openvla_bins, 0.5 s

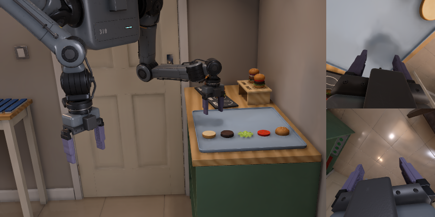R -220 123 957, 6 94 33, -64 28 -71, 94. L 235 8 1571, 6 94 33, -92 17 -34, 69. Base. Camera 1460, -6 -94 -33

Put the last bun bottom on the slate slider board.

128 128 128 128 128 128 255 107 173 49 131 156 138 186 128 128 128
